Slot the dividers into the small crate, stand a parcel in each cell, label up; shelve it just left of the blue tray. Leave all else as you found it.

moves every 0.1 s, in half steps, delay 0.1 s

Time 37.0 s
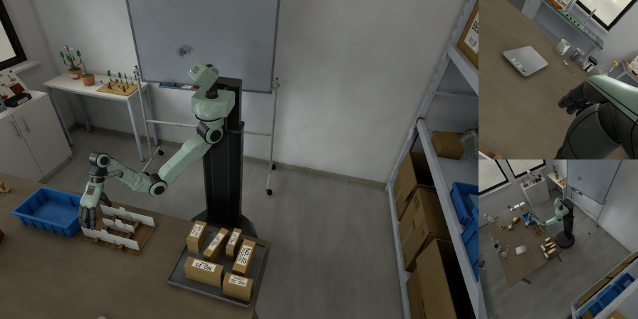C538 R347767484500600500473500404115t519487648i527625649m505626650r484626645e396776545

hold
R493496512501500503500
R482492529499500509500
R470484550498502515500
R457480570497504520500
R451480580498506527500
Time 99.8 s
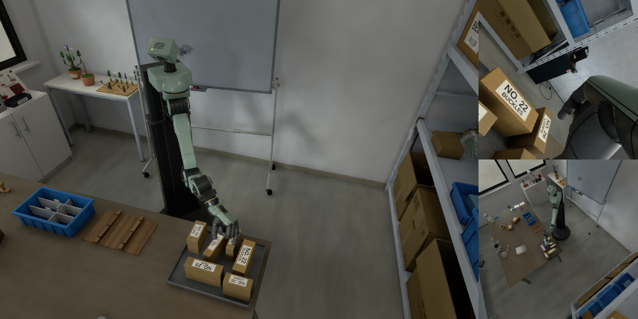C538 R496778458487588453593494463047t520511649i519601650m508553590r486548580e448774561

R586554508483494516500
R570558505486496512500
R545556504489496507500
R521546501
R504528500498500499500
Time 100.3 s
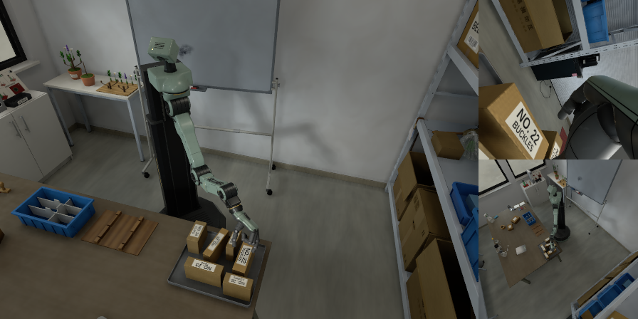C538 R514792460480579442595501467047t520511649i519601650m508553590r486548580e455776567

hold
hold
R502520501
R503540502
R502546501
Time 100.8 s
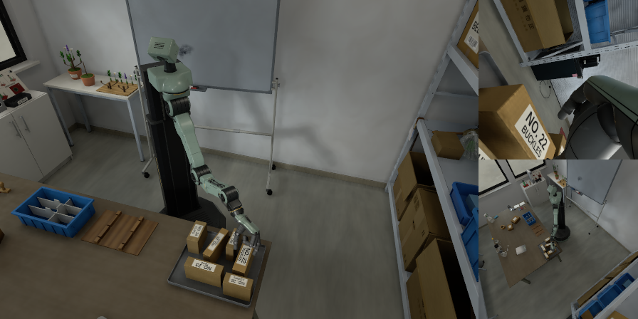C538 R514797460480579442595500467047t520511649i519601650m508553590r486548580e454778569

R500538500t500501500i500499500
R499522502t500505500i500495500
hold
R499498502t500505500i500495500
R497500501t500504500i500495500
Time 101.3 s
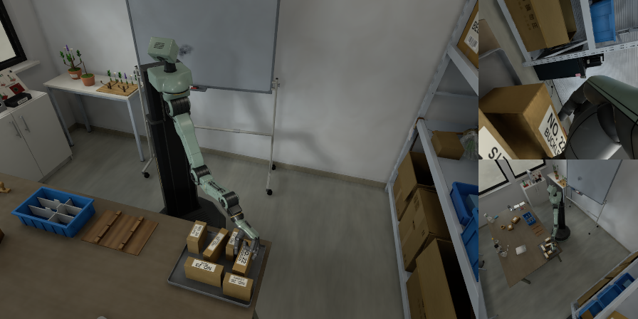C538 R515805460480579442595500467042t520514649i520597650m508553590r486548580e453780570

Rt500504500i500495500
Rt500498500i500495500
Rt500502500i500497500m500500499
Rt500509499i501492499m500500497r500500498
Rt501516498i502488498m500499496r500500496
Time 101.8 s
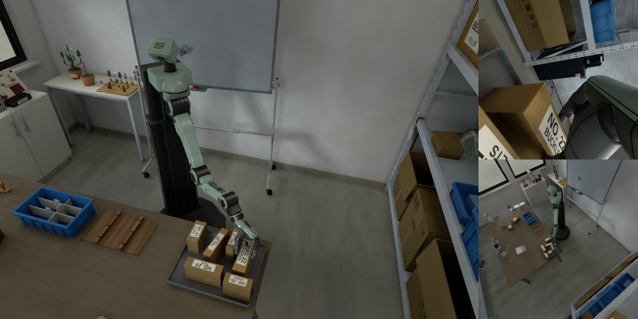C538 R514805460480579442595500467038t520516649i519592650m508552590r486548580e453780571

Rt501516498i502486498m500500496
R499496502t501517498i502484498m500500496r500500496
R499478502m500500496r500500497
R500454500m500500496r500500497
R501430498m500500496r500501497
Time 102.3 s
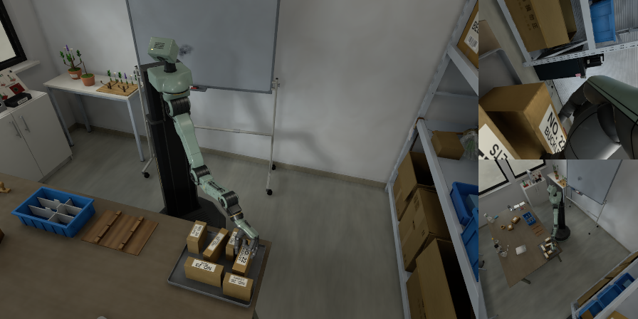C538 R514804460480579442595500467034t520519649i520591650m508552583r486549574e453780570

R502416501
R500408500m500500497r500501497
R495412501
R470428507500504500500i501484497m500501497r500501498
R442448514500510500500
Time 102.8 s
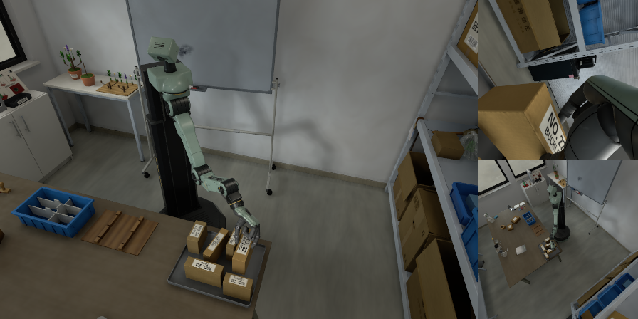C538 R514782460480579442595500468034t520519649i520591650m508552578r486550569e456774565

R416472519502514501500m500501499r500502498
R402490522502516501500
R398500525500518500500
R398500525500518500500
R397500524501516503500
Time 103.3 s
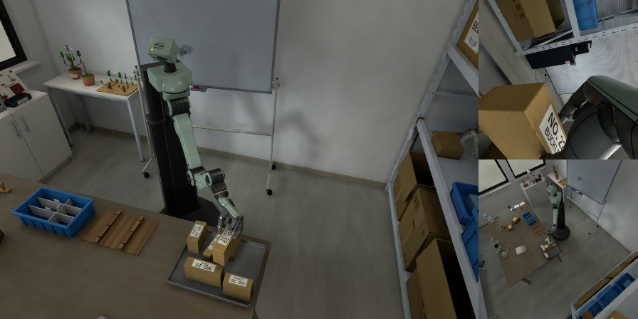C538 R489775466473579445589499455035t520519649i520591650m508554576r486552567e446782569

R397500524501518503500
R397500524502518501500
R397500524502518501500
R397500524502518501500
R397498524502518501500
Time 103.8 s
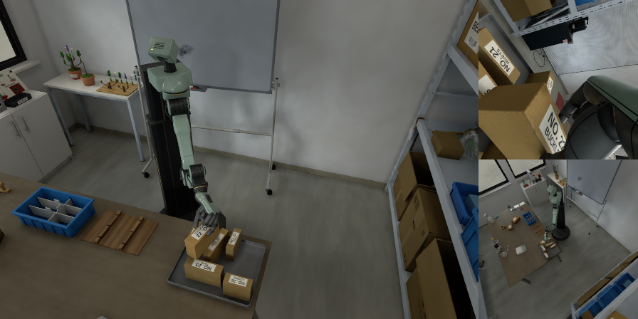C538 R463774472465579449582499443035t520518649i520591650m508554576r486552567e437787574

R397500524501520503500
R397500524501520503500
R398500522502522501500
R398500522502522501500
R397500524499522502500
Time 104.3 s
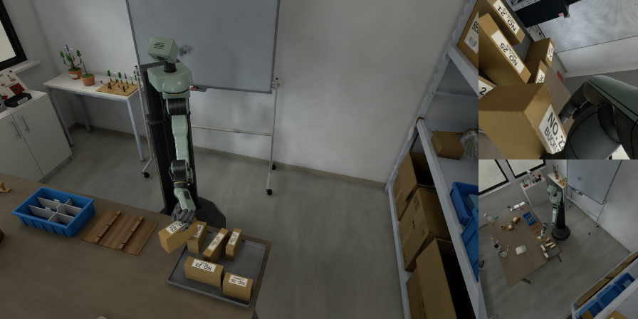C538 R432774479456579457569500428035t520518649i520591650m508554576r486552567e425791580

R397498524499524502500
R397500524502524501500
R399500523502524501500
R399498523501526503500
R399498523501526503500
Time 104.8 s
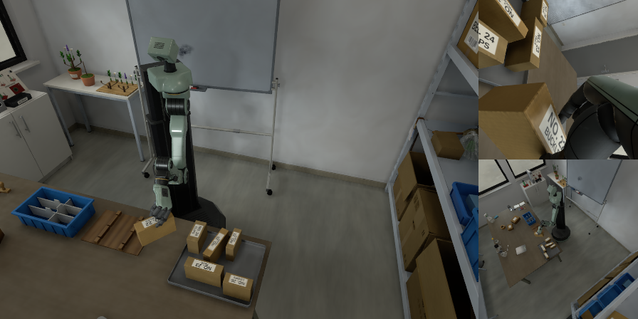C538 R405774486449579467554500416035t520518649i520591650m508554576r486552567e419792583

R398500522500528500500
R398500522500528500500
R399500520501528503500
R400498521501528503500
R399498523499528502500t499516498
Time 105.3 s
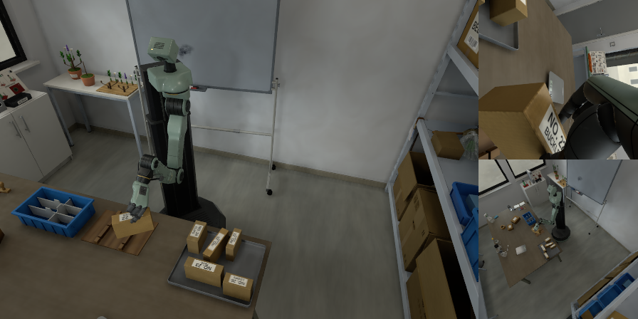C538 R374775493441579483529500404035t520518649i520591650m508554576r486552567e409792584

R398498522499526502500
R398498522502524501500
R399496523502522501500
R399498523499520502500
R399498523499518502500
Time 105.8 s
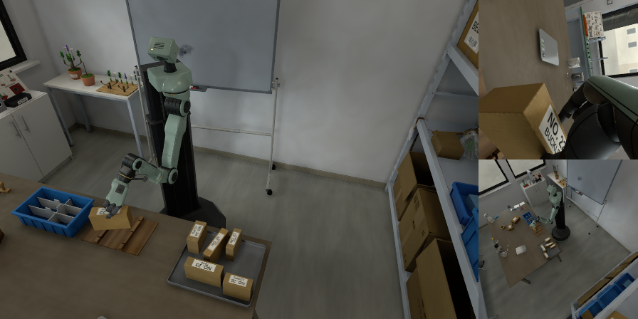C538 R348775499439579496508501400035t519518649i520591650m508554576r486552567e401790583

R398496525499516502500
R397494524499516502500
R397496524500514500500
R398496522499512502500
R399496523501512503500
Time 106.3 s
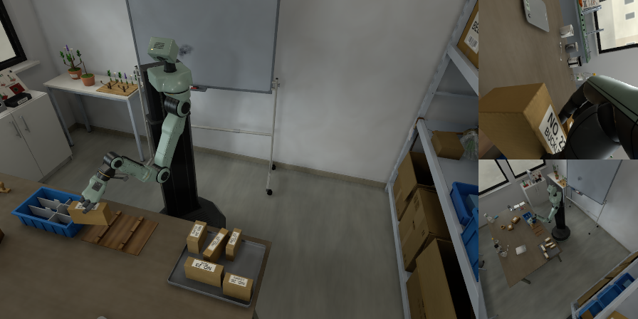C538 R320774506439579505492500400035t519518649i520591650m508554576r486552567e389786582

R398496525501510503500
R398494525499508502500
R399494523499508502500
R398494525499506502500
R400494526499504502500
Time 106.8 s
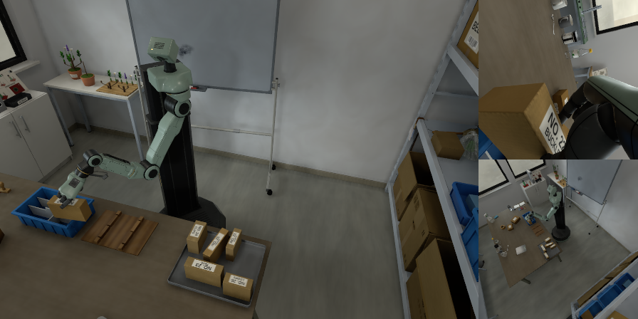C538 R291773513440579511482500402035t519518649i520591650m508554576r486552567e375780582

R398494525499506502500
R399494523499506502500
R399494523499504502500
R399494523499504502500
R398494525499504502500
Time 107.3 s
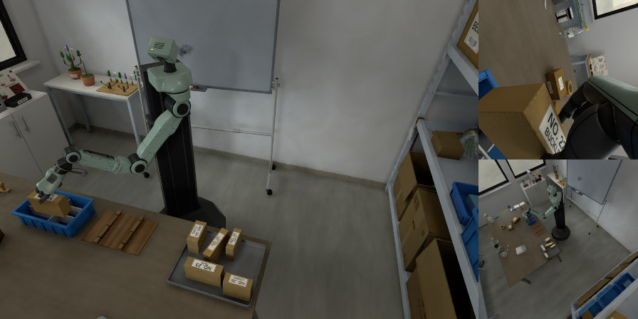C538 R263773520441579515477500403035t519518649i520591650m508554576r486552567e360770583

R399494523499504502500
R407496523499504502500
R419502518499504502500
R449516511
R476524504
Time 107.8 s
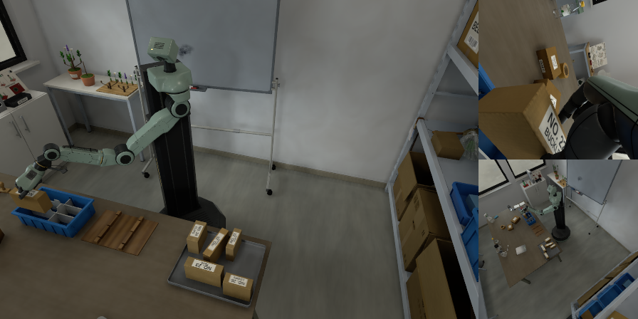C538 R234773527442579518472501404035t519518649i520591650m508554576r486552567e344753584

R496518500
hold
hold
R501498498
hold
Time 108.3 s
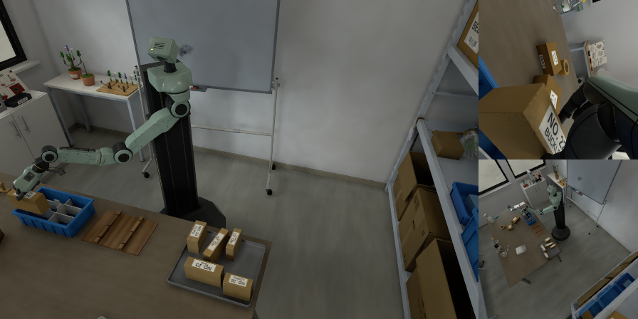C538 R233777527441579517472500404035t519518649i520591650m508554576r486552567e344753585

R502500497t502516498
R502504497500502500500
R501510498
R500516500
R500522500
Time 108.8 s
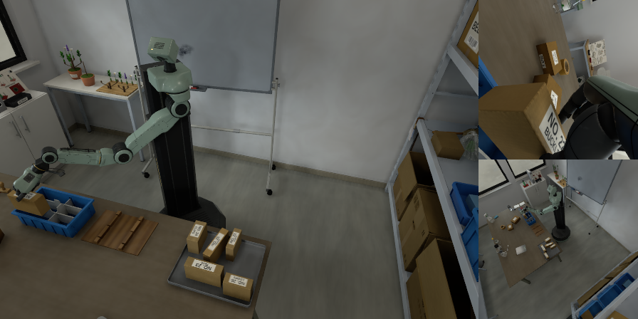C538 R233778526441579518471500404035t521518649i520591650m508554576r486552567e345754585

R500522500t500517498
R498518499
R497516498
R497518498
R498520499
